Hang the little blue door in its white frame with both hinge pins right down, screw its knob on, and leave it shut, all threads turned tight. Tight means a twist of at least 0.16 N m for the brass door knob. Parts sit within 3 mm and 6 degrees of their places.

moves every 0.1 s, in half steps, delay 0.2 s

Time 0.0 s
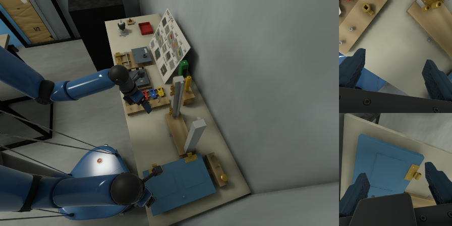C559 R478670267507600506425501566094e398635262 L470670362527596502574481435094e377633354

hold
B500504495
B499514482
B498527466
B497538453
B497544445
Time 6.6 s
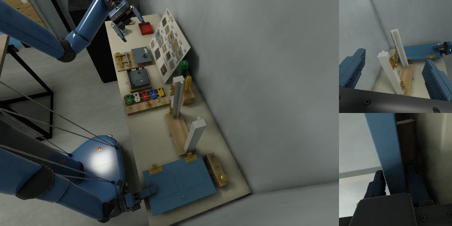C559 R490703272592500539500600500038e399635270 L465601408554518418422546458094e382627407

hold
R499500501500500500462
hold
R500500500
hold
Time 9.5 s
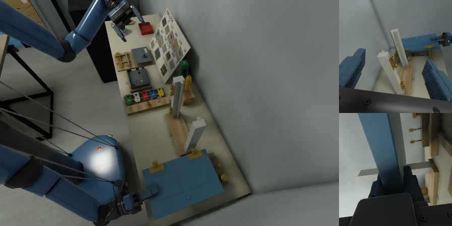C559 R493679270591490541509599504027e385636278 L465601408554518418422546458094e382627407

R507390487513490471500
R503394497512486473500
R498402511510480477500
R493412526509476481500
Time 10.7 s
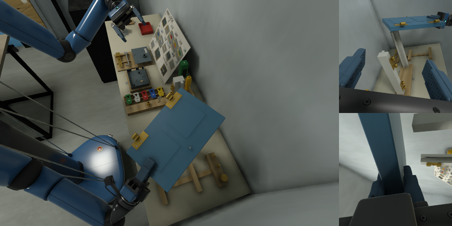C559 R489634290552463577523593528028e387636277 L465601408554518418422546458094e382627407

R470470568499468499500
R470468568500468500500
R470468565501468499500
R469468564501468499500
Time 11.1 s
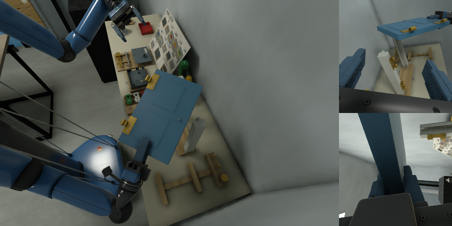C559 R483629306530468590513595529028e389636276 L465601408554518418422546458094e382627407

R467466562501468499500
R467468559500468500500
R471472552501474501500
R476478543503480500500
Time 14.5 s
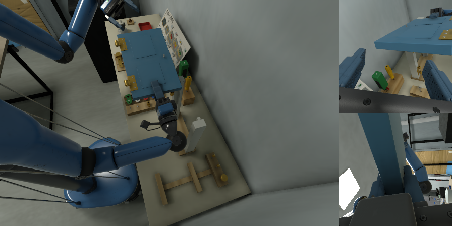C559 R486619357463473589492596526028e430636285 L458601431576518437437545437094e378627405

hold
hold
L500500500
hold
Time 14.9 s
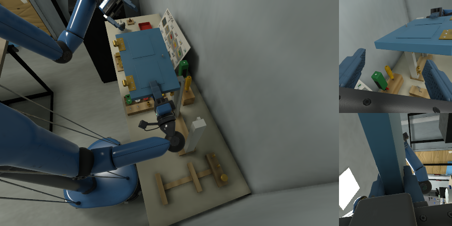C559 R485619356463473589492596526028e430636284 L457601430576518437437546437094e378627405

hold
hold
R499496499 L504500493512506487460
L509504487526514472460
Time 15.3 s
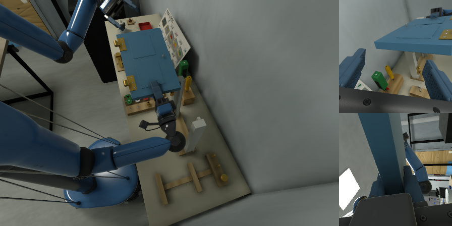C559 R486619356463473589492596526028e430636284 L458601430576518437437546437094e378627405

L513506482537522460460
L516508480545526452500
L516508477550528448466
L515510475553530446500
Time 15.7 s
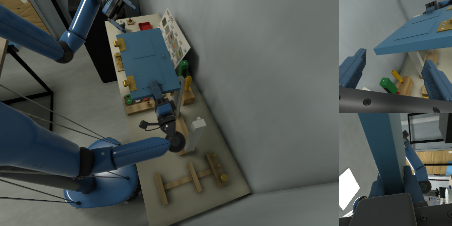C559 R486619356463473589492596526028e430636284 L460602428572515432442567453084e379626406

L517510475550530446500
L519510474546526450500
L520512469537520460500
L523512464529516472500
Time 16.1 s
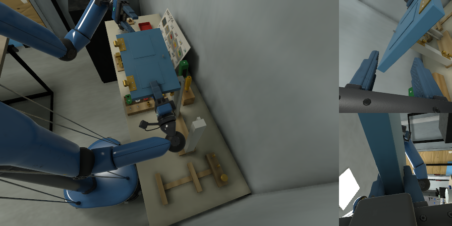C559 R486619356463473589492596526028e430636284 L464604423562515423471596496054e384624407

L527510459516508485500
L528508458505502494500
L525508458
L524508462
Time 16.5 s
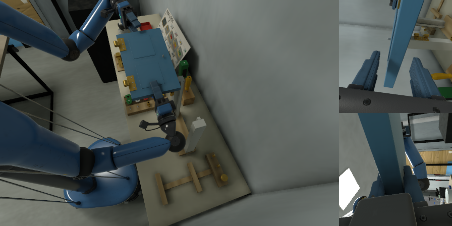C559 R486619356463473589492596526028e430636284 L469607415556519420494598519050e388624405

L523506467
L520504469
L513504477
L507502487500500500460
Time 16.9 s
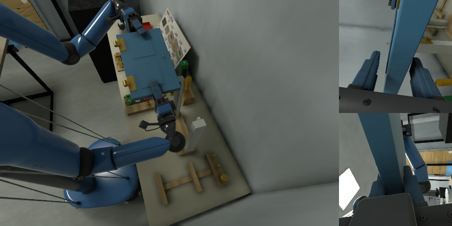C559 R486619356463473589492596526028e430636284 L475609407556519420495598520050e389625401

L501500493500500500460
L500500497500500500460
hold
L499498499500500500460
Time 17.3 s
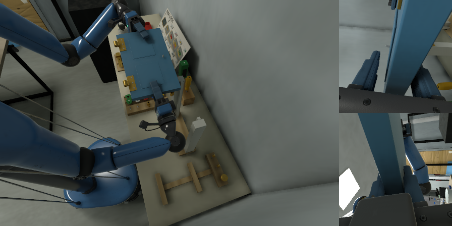C559 R486619356463473589492596526028e430636284 L478610403556519420495598519050e389626399

L499498499500500500470
hold
hold
hold
hold
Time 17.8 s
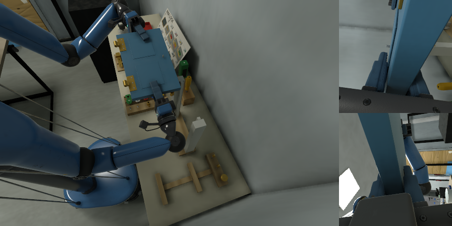C559 R486619356463473589492596526028e430636284 L478610403556519420495598519028e389626399

hold
hold
L497498497
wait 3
R500498500500500500512
hold
hold
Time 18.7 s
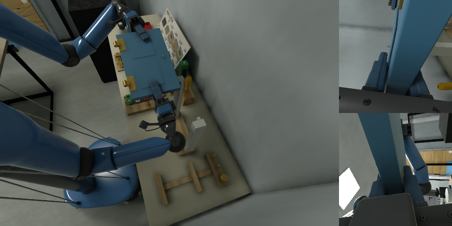C559 R486619356463473589492596526028e430636284 L478610403557519420495598519028e389626399

R497496500
hold
hold
R501502490500500500535
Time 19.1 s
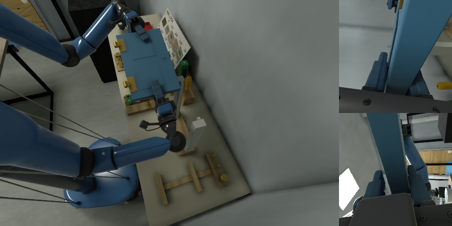C559 R486619356463473589492596526040e430636284 L478610403557520420494598520028e389626399

R507506474
R514512461500502500500
R518518451501506499500
R516522444501510499500
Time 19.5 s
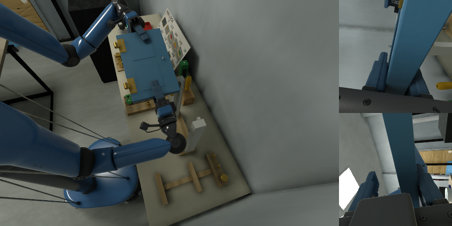C559 R486620354463473589492596526068e430636284 L478610403556520420494598521028e389626399

R516528436501512499500
R516534433501518499500 L497498492499502499500
R514538432504524498500 L496506478503508500500
R513542430504528498500 L498516460508512500500
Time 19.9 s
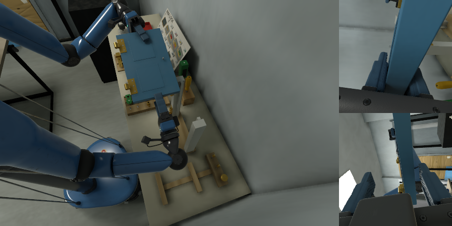C559 R491625341469472591495596527075e429636283 L478610403556521420494597522028e389626399

R511544432503532497500 L499522448513516501500
R510546430504534496500 L500530435514520502500
R507548430504536496500 L503534426517522502500
R509546432504536496480 L507538422520522502500
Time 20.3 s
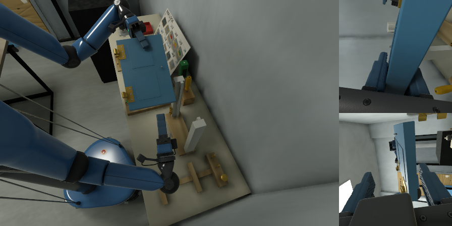C559 R494634326489470595503595530075e423636282 L478614396549531418495594533028e391626397

R510546430506536497500 L508540420520522502500
R509546432504534498500 L510540419518522501500
R507544436503532497500 L510540422520522499500
R506542446503528497500 L510538425520522499500
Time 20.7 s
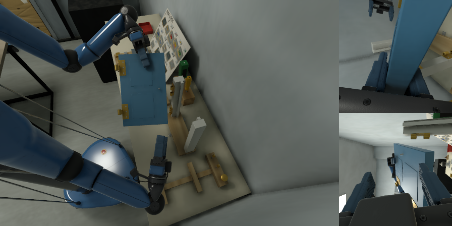C559 R496645310514467593514594531075e419636283 L479624378534548419501586551028e394626390

R501538457501524499500 L509536429518522498500
R496532472500516500500 L509532435518522498500
R492528485499510499500 L509528440520522496500
R491526495 L511524444518522495500
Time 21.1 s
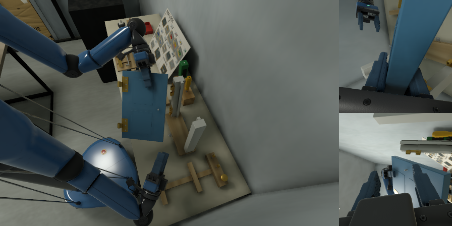C559 R498654298533464587522593529055e419636283 L482634361521563426512574566028e398626383

R489522506497500500500 L512522449518522495500
R485520513496498502500 L514516456520524494500
R484518515496496502500 L516512463518524492500
R485518516496496502500 L517508467515524492500
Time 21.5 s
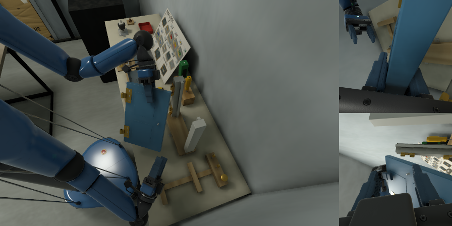C559 R496660297536465586524593527055e419636283 L485641349512576436527560576028e403624376

R484518518496496502500 L519506471515524492500
R482520516496494502500 L523502475517526491500
R484520515497494500500 L526498481515526489500
R486518515497496500500 L526496483512526490500
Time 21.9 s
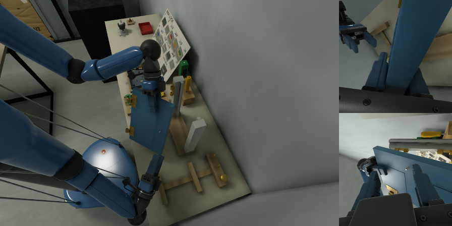C559 R493664300534468588522594525055e418636284 L489645341507585447546544577028e409621371

R485518516496496502500 L526496486512528490500
R482518516496496502500 L525492485512530490500
R484518515496494502500 L525490485510528490500
R485518516 L522490482508528488500
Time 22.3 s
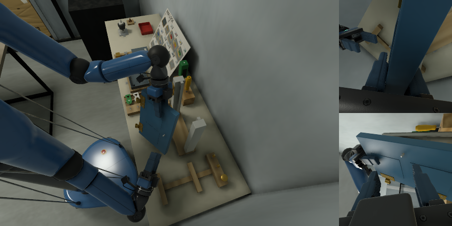C559 R489669304531471590520595524055e418636284 L495646337504590457566530569028e416615367

R485518516497496500500 L520492481508530488500
R484520515494496500500 L519490477508532488500
R484518515494496500500 L516490474508530488500
R484518515496494502500 L513492468508530488500
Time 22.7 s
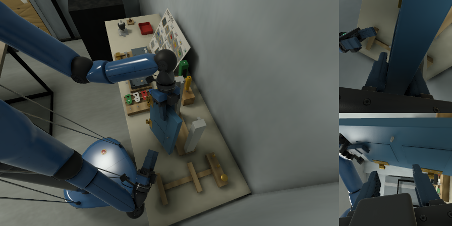C559 R486673308528473592519596522055e417636284 L501645333504593464583517554028e421610363

R484518515 L510492466507530490500
R485516513497496500500 L509492467507528490500
R486516515496496502500 L506494470505524491500
R489514512497496500500 L503494476504518493500
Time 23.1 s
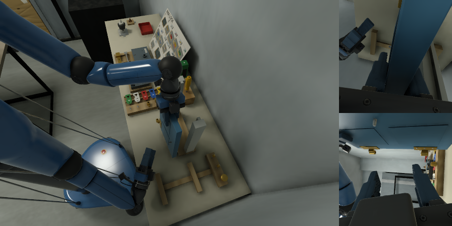C559 R483678311525476594517596520055e417636284 L504644326504595469594507533028e425606358

R489510509497496500500 L501494484501512496500
R492508506 L500494492500506497500
R495506506 L498494496501502499500
R496502504
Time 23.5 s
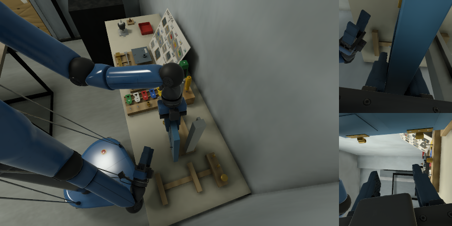C559 R480681313523479595516597518055e417636284 L506644321505595471598501518028e426604355

hold
L499494501
hold
hold
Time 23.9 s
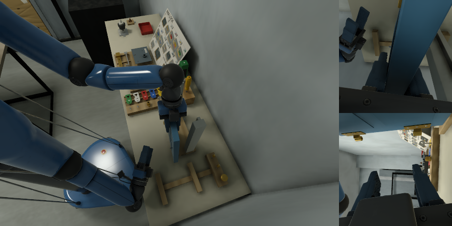C559 R480682314522479595516597518055e417636284 L506644320505596471598500518028e426604355

hold
hold
R500500500 L499490501
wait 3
L499496510
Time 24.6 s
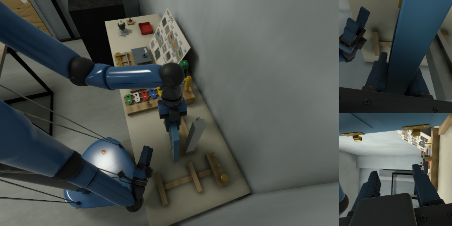C559 R480682314522479595516597518055e418636284 L506643320505596471598500518028e426604355

L501500523501500501500
L503502532502500504500
L503502538
L504502539501500501500
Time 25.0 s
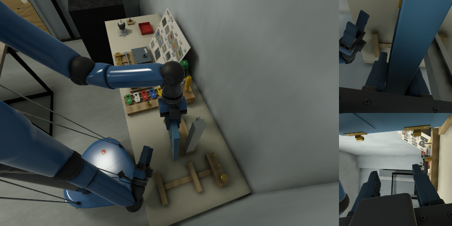C559 R480682314522479595516597518055e418636284 L506644323504596471598501518028e426604356

L504504539503498503500
L507502537502498504500
L508502532
L512500525501496501500
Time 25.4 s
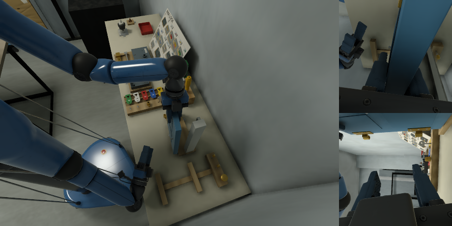C559 R480682314522479595516597518055e418636284 L507646332502596472598503518028e428603359

L516498518
L518494513501496499500
L517496511501496499500
L514496508501496499500
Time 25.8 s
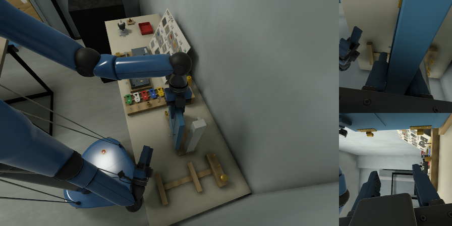C559 R480682314522479595516597518055e418636284 L511647337501596472598504520028e430600362

L513494507501496499500
L512494505501496499500
L514492505501496499500
L514492505501496499500
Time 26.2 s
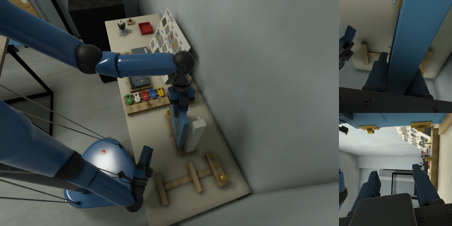C559 R480682314522479595516597518055e418636284 L514648339503596472597504524028e433597363

L512496505501496499500
L513496507501494499500
R500500500 L517496508503490497500
L519496509503488497500
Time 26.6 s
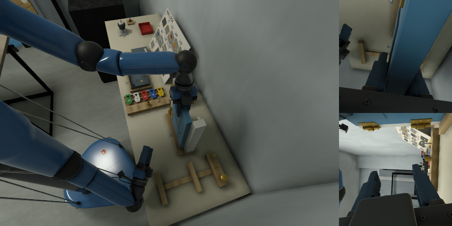C559 R479682314522479595516597518055e418636284 L516647339504596473597503525028e434594363

L517498508
L519498509503490497500
L522498509
hold
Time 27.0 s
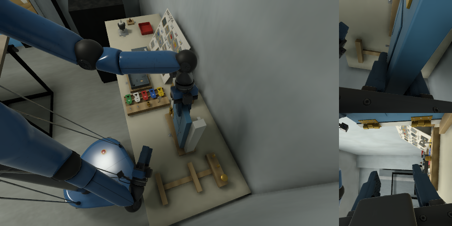C559 R479682314522479595516597518055e418636283 L517647340505596473596502528028e435593363

hold
L517498508501496496500
L514498508501500496500
L509496505501504496500
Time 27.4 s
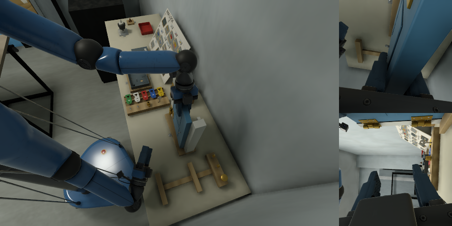C559 R479682314522479595516597518055e418636283 L517647340505596473596503528029e436592363

L504496504501508496500
L500496503501512496500
L496496502501512496500
L493496502500512497500
